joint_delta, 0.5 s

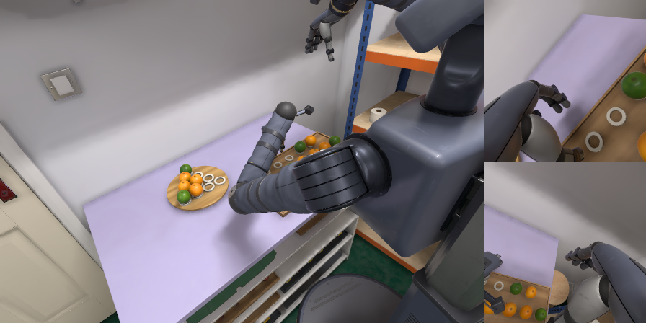R joints 118 27 -76 99 -96 101 -109, 500 -60 453, 0 0 -100, 100 0 0, 96, tips 15 -12 123, 21 106 124, 4 106 125, -13 107 122, -28 104 102. L joints 44 19 -46 107 20 -97 47, 557 72 114, 0 0 -100, -100 5 0, 61, tips 15 -9 124, 24 -85 126, 6 -85 126, -10 -41 66, -22 -39 59. Torso joints 661. Base. Camera -197 464 706, 75 -23 -62, -38 -92 -11

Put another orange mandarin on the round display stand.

R499500500502499499501500 L535405375466495527527501t500500500i500500500m500500500r500500500l500500500 T501 B500500500
